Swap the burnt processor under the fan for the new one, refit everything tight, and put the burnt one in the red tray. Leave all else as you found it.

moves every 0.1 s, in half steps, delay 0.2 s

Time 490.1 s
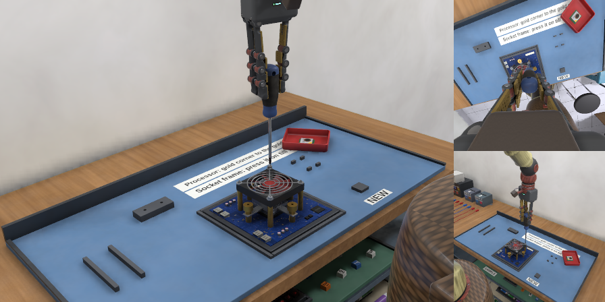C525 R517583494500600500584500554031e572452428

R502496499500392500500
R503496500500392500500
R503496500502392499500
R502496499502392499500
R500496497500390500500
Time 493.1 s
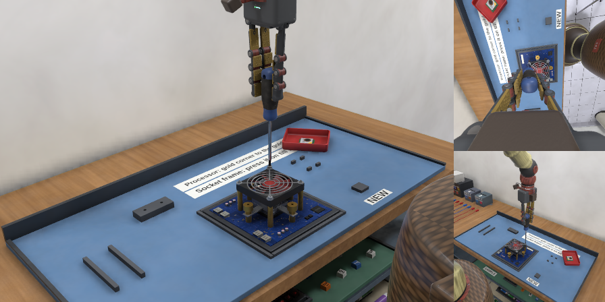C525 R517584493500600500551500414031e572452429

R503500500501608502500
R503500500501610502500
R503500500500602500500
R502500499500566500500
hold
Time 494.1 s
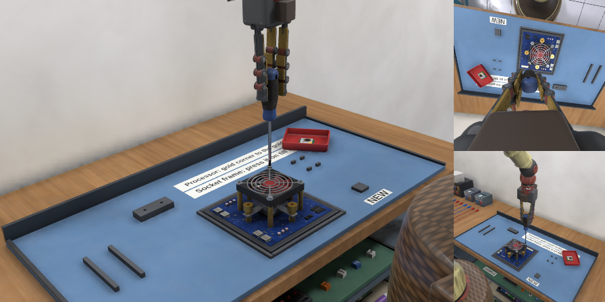C525 R517584493500600500439500421031e571452429

R504486499500456500500
R503492498500416500500
R503496498500396500500
R503496500500392500500
R503496500500392500500
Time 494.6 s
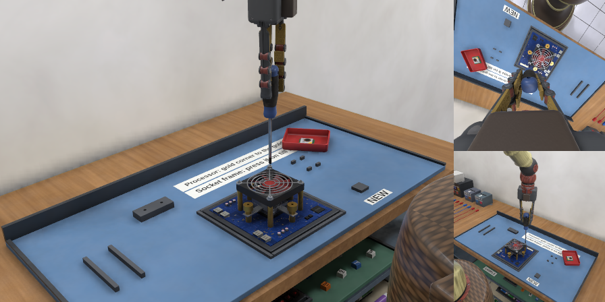C525 R517583493500600500486500401031e572452428

R504496499501392502500
R504496499501392502500
R504496499502392499500
R504498499502392499500
R503498500500392500500
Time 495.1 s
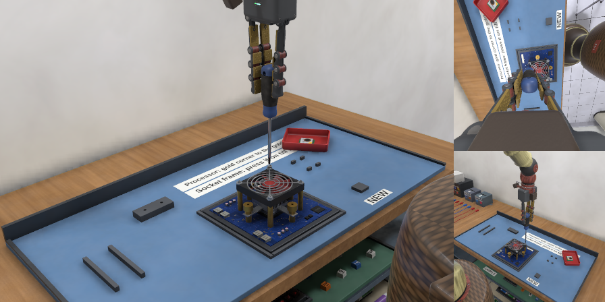C525 R517583493500600500568500427031e573452428

R503496500500392500500
R503496500500390500500
R503496500500390500500
R503496500502392499500
R503496500502392499500
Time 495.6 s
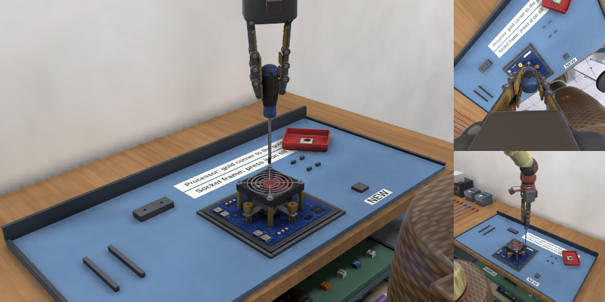C525 R517583493500600500598500517031e572452428

R503496500500392500500
R503496500500392500500
R503496500500392500500
R502496499500392500500
R502496499501392502500
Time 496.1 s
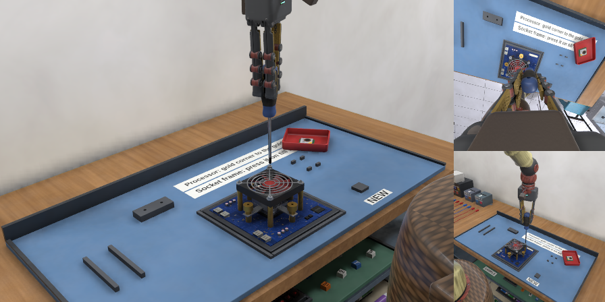C525 R517583494500600500540500592031e572452428

R502496499501390502500
R503496498502390499500
R502496499502392499500
R502498499500400500500
R502504499500436500500
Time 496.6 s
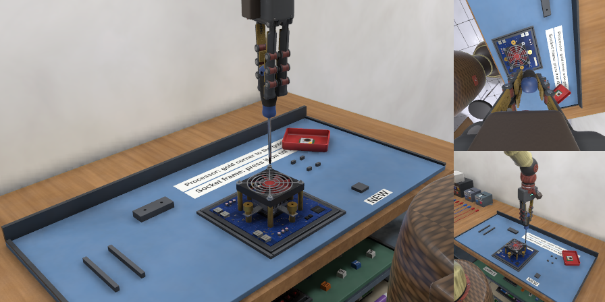C525 R517583494500600500444500583031e572452428

R504510499500482500500
R504506499501540502500
R504500499501584502500
R503500500500604500500
R503500500500610500500
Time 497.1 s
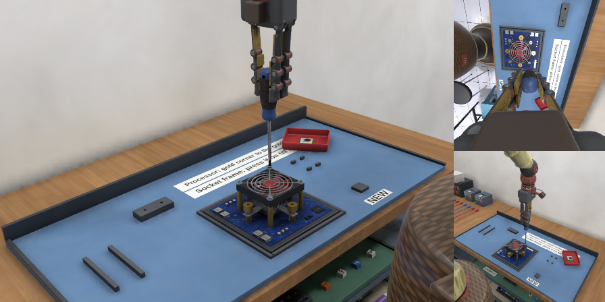C525 R517584494500600500431500572031e572452429

R503500500500610500500
R504500499501610502500
R504500499501610502500
R504500499501610502500
R504500499501610502500
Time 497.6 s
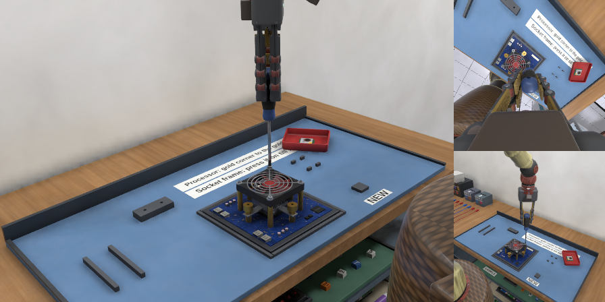C525 R517584494500600500522500598031e571453429

R504500499501610502500
R504500499501610502500
R504500499501610502500
R504500499500610500500
R503500498500610500500
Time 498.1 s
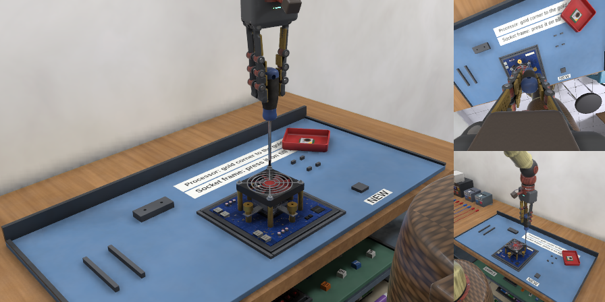C525 R517584493500600500594500535031e572452429

R503500498500610500500
R503500498500610500500
R503500498500610500500
R503500498500610500500
R503500498500610500500
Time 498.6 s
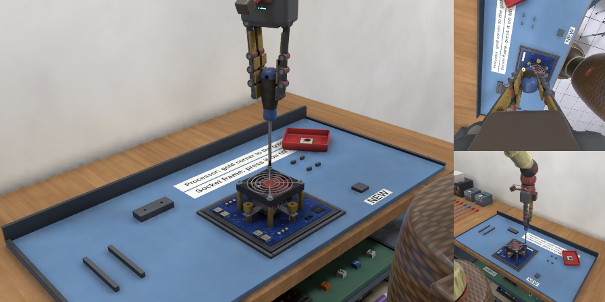C525 R517584493500600499580500440031e572452429

R502500499500610500500
R502500499500610500500
R502500499500610500500
R503500500500610500500
R503500500500602500500
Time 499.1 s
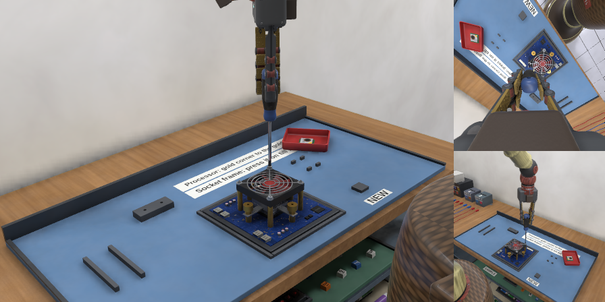C525 R517584493500600500494500400031e572452429

R504500499500566500500
R503500498500526500500
hold
hold
R504492499
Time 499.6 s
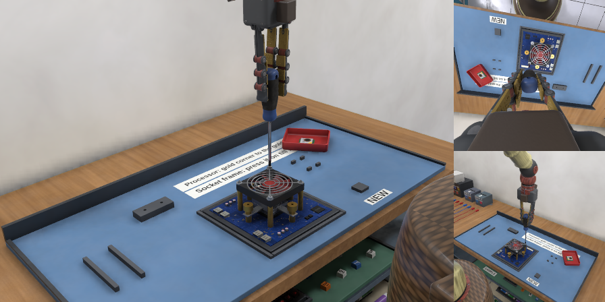C525 R517584493500600500439500420031e572452429

R504486499500494500500
R504486499500456500500
R503492498500416500500
R503496498500396500500
R503496500500392500500
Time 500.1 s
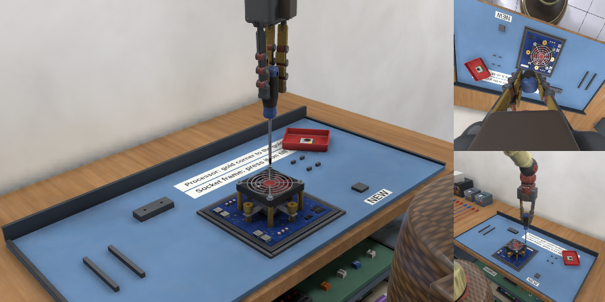C525 R517583493500600500458500409031e572452428

R503496500500392500500
R504496499500392500500
R504496499501392502500
R504496499501392502500
R504496499502392499500
